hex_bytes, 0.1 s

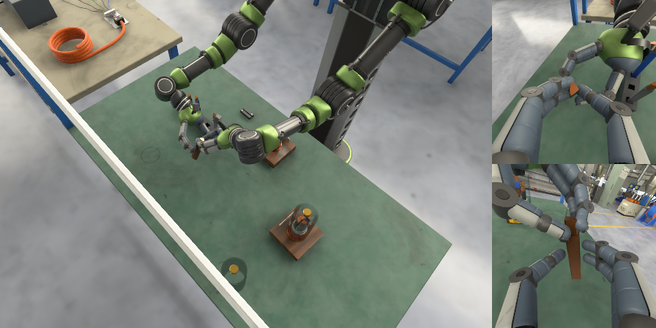R -142 878 582, 26 26 -93, -87 -36 -34, 25, tips 0 -21 145, 12 20 146, -12 21 146. L -122 839 580, -80 56 22, 39 20 90, 4, tips 0 11 144, 12 -8 146, -12 -12 146. Base. Camera 1039, 2 86 51, 100 -3 0

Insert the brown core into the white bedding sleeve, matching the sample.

800800800800800800C2280080580E80080080080080D80D800800800800800800FFF800800800800800800800800800800800800
